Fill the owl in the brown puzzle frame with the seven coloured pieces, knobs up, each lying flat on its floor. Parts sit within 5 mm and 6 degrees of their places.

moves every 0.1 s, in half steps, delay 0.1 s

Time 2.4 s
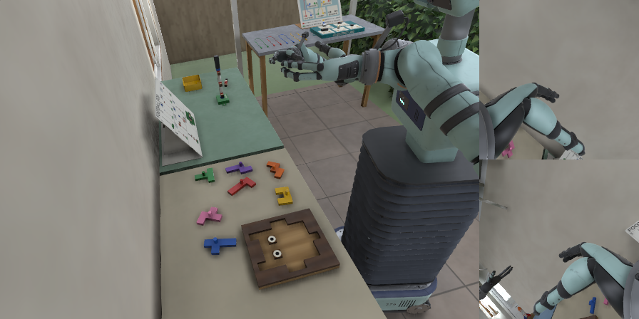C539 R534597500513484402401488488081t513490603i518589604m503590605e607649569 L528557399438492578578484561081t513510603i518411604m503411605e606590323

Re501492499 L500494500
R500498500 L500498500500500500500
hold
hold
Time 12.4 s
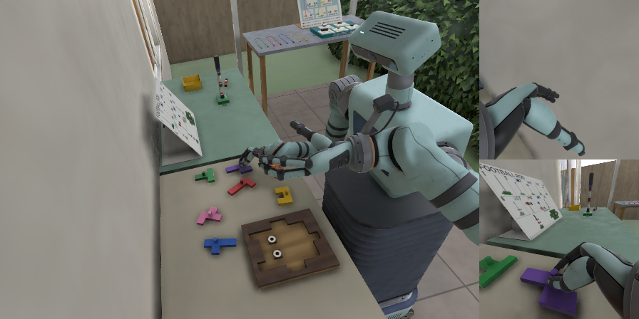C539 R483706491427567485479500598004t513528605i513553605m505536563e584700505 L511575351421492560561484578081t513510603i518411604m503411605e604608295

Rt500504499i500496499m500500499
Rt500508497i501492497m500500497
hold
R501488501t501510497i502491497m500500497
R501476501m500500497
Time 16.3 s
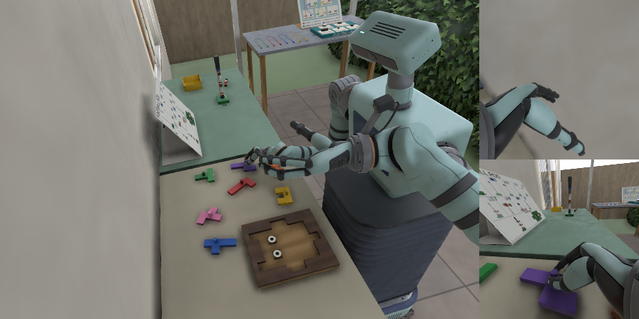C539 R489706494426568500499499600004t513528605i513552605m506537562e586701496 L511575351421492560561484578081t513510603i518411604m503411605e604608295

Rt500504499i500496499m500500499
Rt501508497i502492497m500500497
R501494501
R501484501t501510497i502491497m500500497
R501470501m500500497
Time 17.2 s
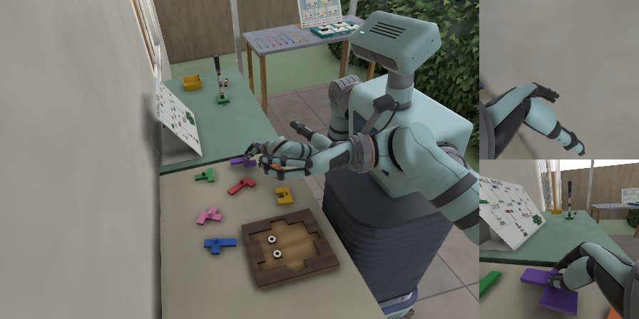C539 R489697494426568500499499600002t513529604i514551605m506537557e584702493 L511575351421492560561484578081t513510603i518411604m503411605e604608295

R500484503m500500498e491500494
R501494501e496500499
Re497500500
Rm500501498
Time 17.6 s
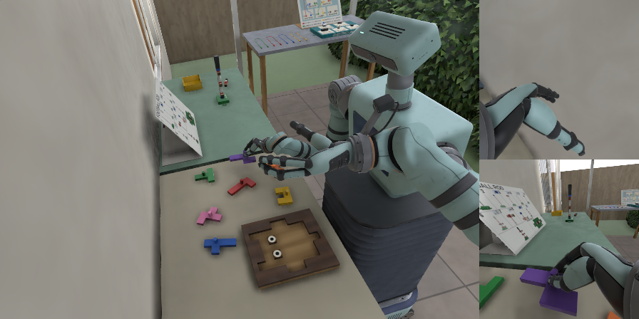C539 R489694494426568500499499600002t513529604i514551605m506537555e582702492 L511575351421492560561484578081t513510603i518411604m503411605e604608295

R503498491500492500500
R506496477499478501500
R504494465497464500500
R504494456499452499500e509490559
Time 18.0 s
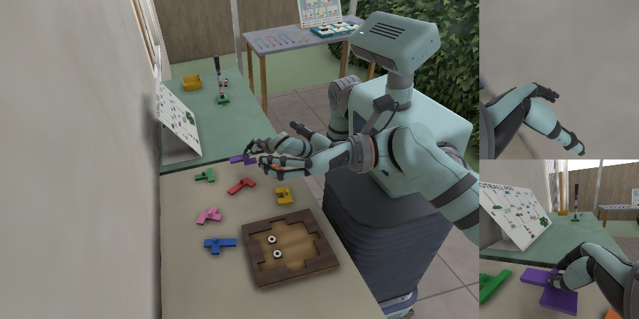C539 R489693491426567494491499600002t513529604i514551605m506538553e583702494 L511575351421492560561484578081t513510603i518411604m503411605e604608295

R500492449499446501500e502484575
R495492448499444501500e493480575
R495494448497442500500e483476576
R498494445497440500500e478470579
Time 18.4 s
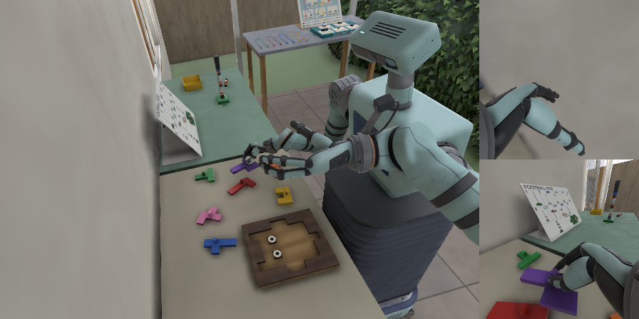C539 R488692478436567463450500586002t513529604i514551605m506538553e584699508 L511575351421492561561484578081t513510603i518411604m503411605e604608295

R501492445499440499500e474464578
R507492448499440499500e468456575
R512494448497440500500e465452572
R517494446497440500500e459450567
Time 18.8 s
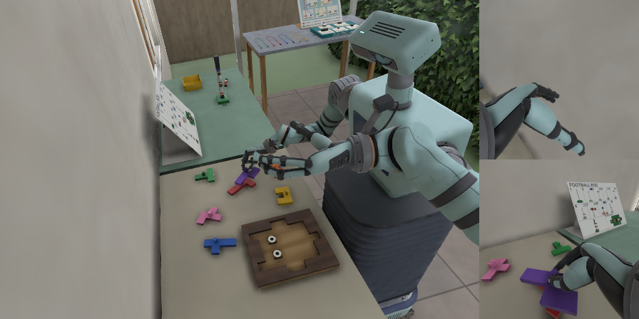C539 R489692466456568441420501561002t513529604i514551605m506538553e578691524 L511575351421492560561484578081t513510603i518411604m503411605e604608295

R517494446499440499500t502509498i500492498e451446558
R519496446499440499500e444442551
R521496445499440499500
R524494445499440499500
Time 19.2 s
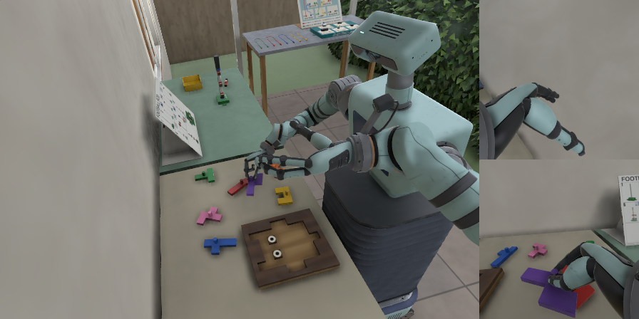C539 R495692451491567427401501514002t513530605i513551606m506538553e568681536 L511575351421492560561484578081t513510603i518411604m503411605e604608295

R524494445499440499500
R524496445499442499500
R525494446499442499500
R525494446500442497500e421460478
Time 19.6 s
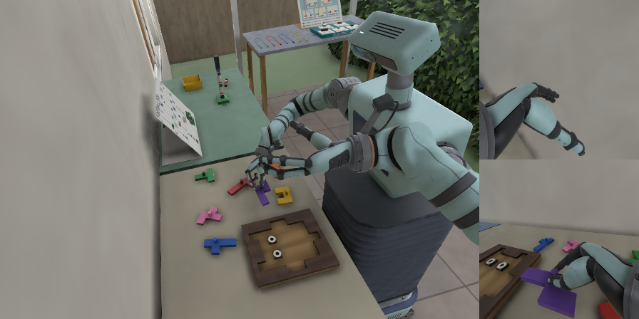C539 R501692438524567430405502470002t514530605i513551606m506538553e552668541 L511575351421492560561484578081t513510603i518411604m503411605e604608295

R525494443500442497500e426480461
R527494442500440500500e432494447
R528494440500440500500e436504434
R528494438501442499500e439510423
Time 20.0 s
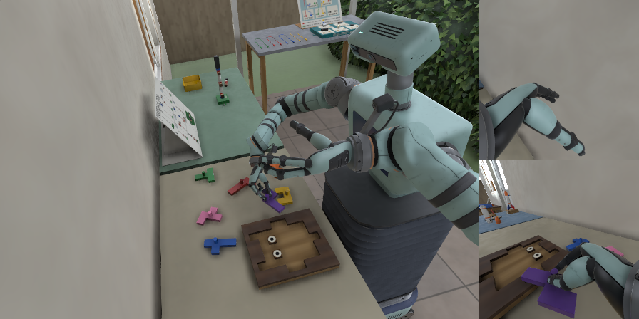C539 R507692426552567448427503432002t514530605i513551606m506538553e537663533 L511575351421492560561484578081t513510603i518411604m503411605e604608295

R528494438501442499500
R527496439500442500500
R525498440500442500500
R527500442500444500500
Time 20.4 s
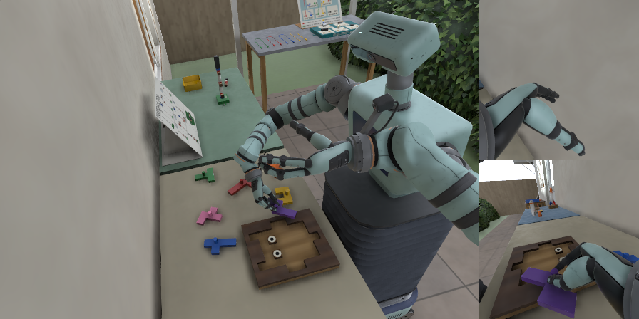C539 R514692413571567476464504407002t514530605i513551606m506538553e524665515 L511575351421492560561484578081t513510603i518411604m503411605e604608295

R524504448501450501500i502490497
R518510456501458501500
R513516467501466501500
R507522482501474501500
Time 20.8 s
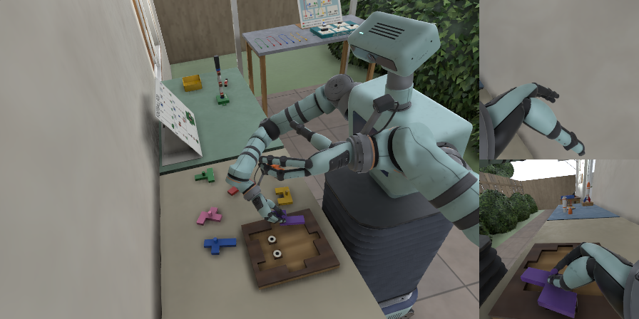C539 R518694403575567504501505400002t514530605i513551606m506538553e516664493 L511575351421492560561484578081t513510603i518411604m503411605e604608295

R503518494500484500500
hold
R503498503
hold
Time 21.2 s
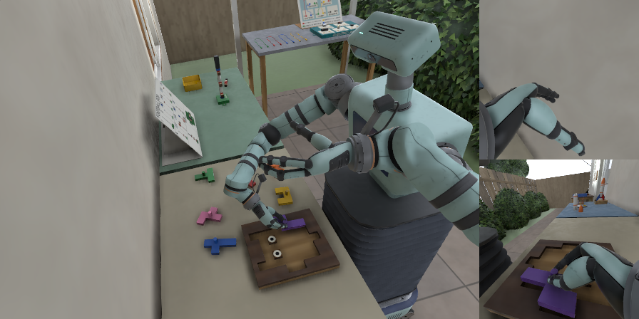C539 R519697401574566511511505401002t514530605i514551606m506538553e515664484 L511575351421492560561484578081t513510603i518411604m503411605e604608295

hold
R503502500493494499500
R504506501489490497500
R503508503491494497500
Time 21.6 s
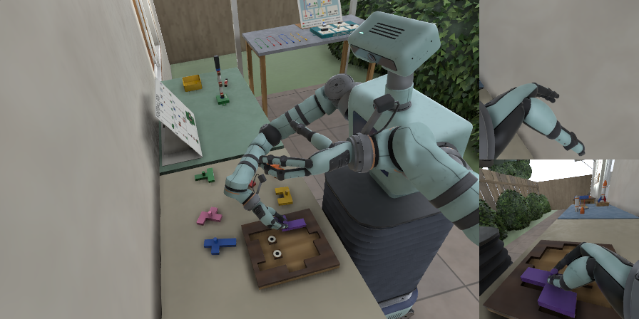C539 R519698401574566511513503401002t514530605i514551606m506538553e516665484 L511575351421492560561484578081t513510603i518411604m503411605e604608295

R503508503 L503496503
R503510503
R501510504
R501508504501498501500
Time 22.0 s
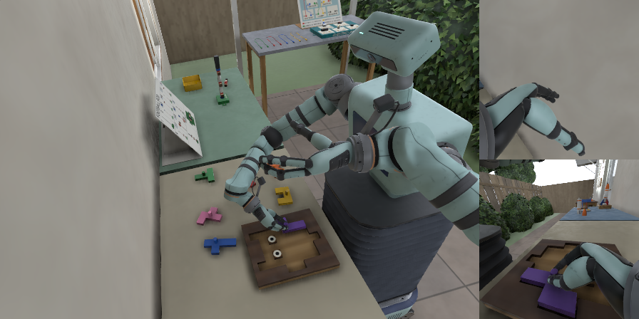C539 R519701401575566511515499401002t514530605i514551606m506538553e517667483 L511575351421492560561484578081t513510603i518411604m503411605e604608295

R501508504
hold
Rt500508497i501491497
hold
hold
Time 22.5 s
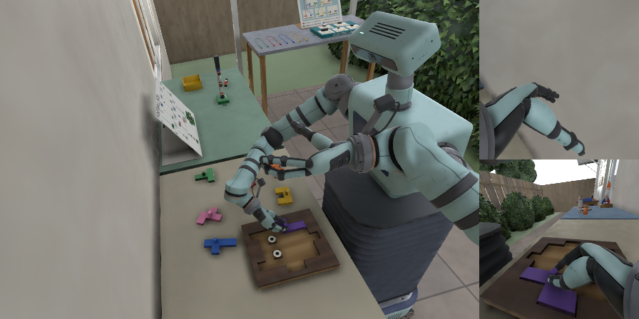C539 R519702402574566512516500401002t514529605i514551606m506538553e517667482 L511575351421492560561484578081t513510603i518411604m503411605e604608295

R501496501
hold
R500498503
hold
Rt499505498i500495498
R503500503t500501500i500499500
R503502503t500499500i500501500
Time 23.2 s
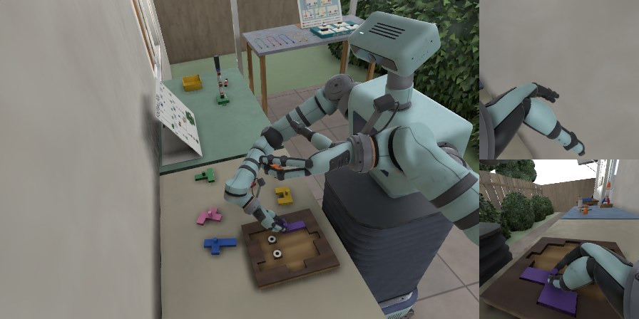C539 R519702402574566512516500401003t514529605i514551605m506538553e517667482 L511575351421492560561484578081t513510603i518411604m503411605e604608295

Rt500498500i500502500
R501488504t500498500i500502500
R500466506t500497500i500503500
R493452516499506499500t500493500i500507500m500499502
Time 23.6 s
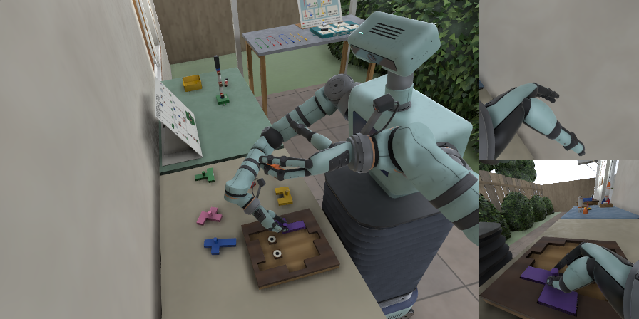C539 R519702402574566512516500401006t514527605i513553606m506538553e517667483 L511575351421492560561484578081t513510603i518411604m503411605e604608295

R482452538499522499500t500491500i500508500m500499506
R469460562500534500500t499492500m500498506
R457474581500542500500i499503500m500499506
R452488591499546499500m500500504
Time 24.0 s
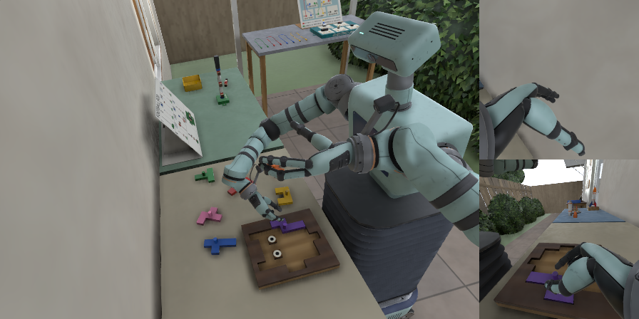C539 R515692409575566501501500400017t513519605i513560606m506537557e517664496 L511575351421492561561484578081t513510603i518411604m503411605e604608295

R451494592499546499500m500501503
R451498592501548499500
R452498591501548499500
R452498591500546500500
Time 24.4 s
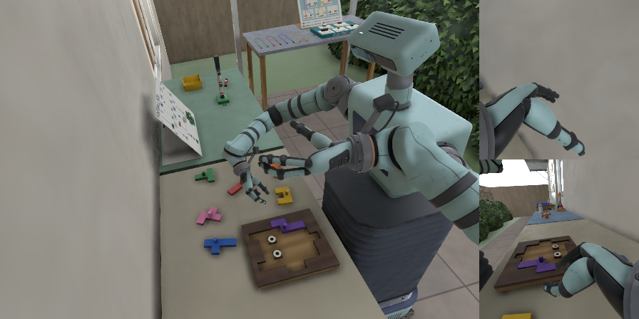C539 R504691428570566474465500406019t513517605i513561606m506537561e525663520 L511575351421492561561484578081t513510603i518411604m503411605e604608295

R452500591500546500500
R454502589500546500500
R455504588500546500500
R458508582500544500500
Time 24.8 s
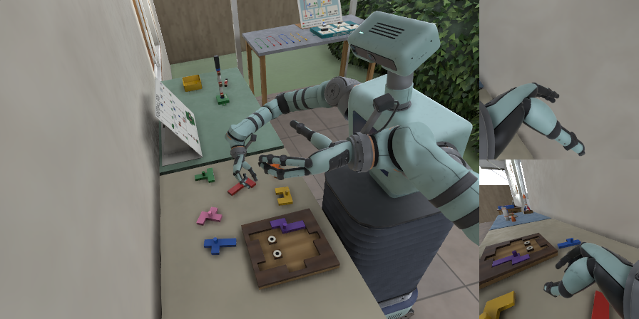C539 R492691448556567451434500425020t513517605i513561606m506537562e537659536 L511575351421492561561484578081t513510603i518411604m503411605e604608295

R462512572500540500500
R469514560500532500500
R478516545500524500500
R485514533500516500500
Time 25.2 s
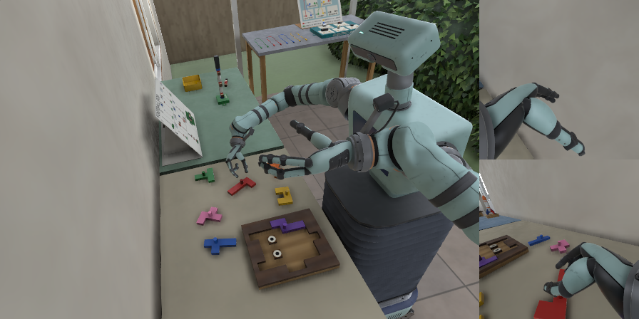C539 R483694464539566436415500448020t513517605i513561606m506537562e546657544 L511575352421492561561484578081t513510603i518411604m503411605e604608295

R493506516
hold
hold
hold
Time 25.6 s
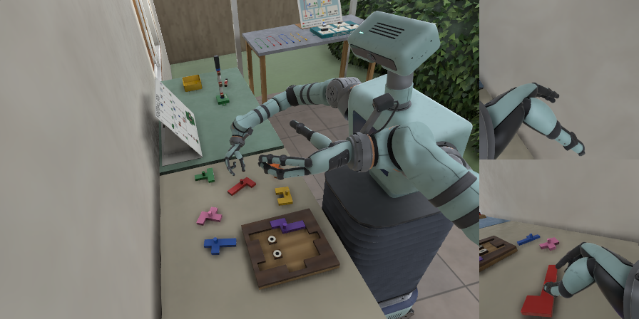C539 R480696468534566433411500454020t513517605i513561606m506537562e548657545 L511575352421492560561484578081t513510603i518411604m503411605e604608295

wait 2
R503496497
hold
R503496500
hold
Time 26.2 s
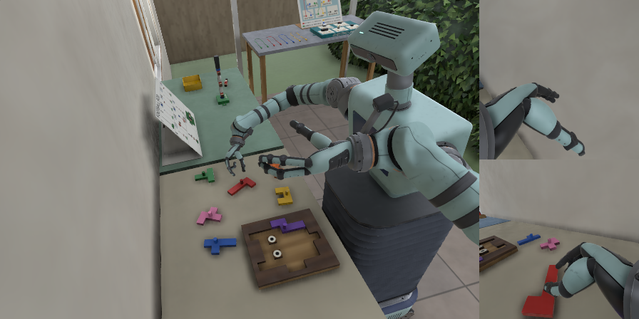C539 R480696468534566433411500454020t513517605i513561606m506537562e548657545 L511575351421492560561484578081t513510603i518411604m503411605e604608295

hold
R506510491t500503500i500498500
R510524484t500505499i501495499
R510530484t500502500i500498500
R510530487
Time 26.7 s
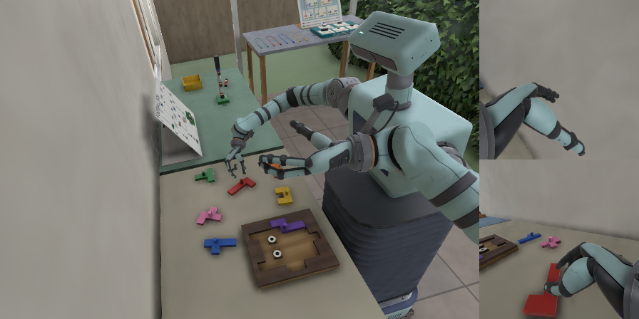C539 R481699466534566433411500454017t513519605i513560605m506537562e548659544 L511575351421492560561484578081t513510603i518411604m503411605e604608295

R507524493
R504518499
R503508500
hold
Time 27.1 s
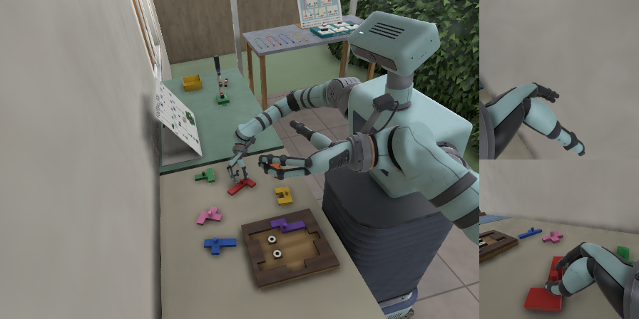C539 R482705464534566433411500454016t513519605i513559606m506537562e549663543 L511575351421492560561484578081t513510603i518411604m503411605e604608295

hold
Rt500505500i500494500
hold
Rt500505500i500494500
Rt500505500i501493500
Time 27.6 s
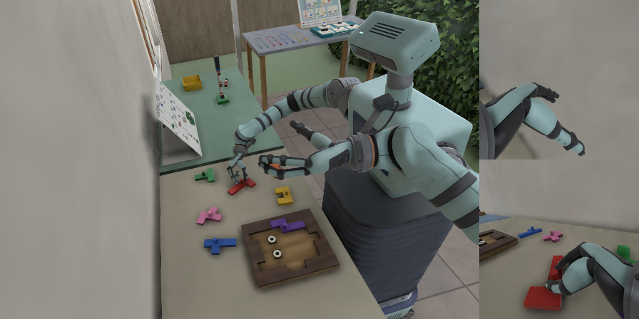C539 R482706464534566433411500454011t513522605i513555606m506537562e549663542 L511575351421492560561484578081t513510603i518411604m503411605e604608295

Rt500505500i501494500
Rt500505500i501493500
Rt500501499i500497499
Rt500505498i501494497
